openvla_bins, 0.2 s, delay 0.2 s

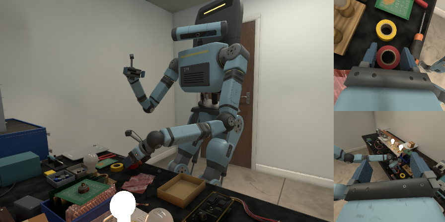R -190 -230 1102, 35 18 -92, -92 -12 -38, 94. L -166 229 855, -68 62 40, 42 -13 90, 57. Camera 379, -3 -99 -13

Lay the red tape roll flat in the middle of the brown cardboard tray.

128 128 128 128 128 128 255 153 123 104 127 107 125 137
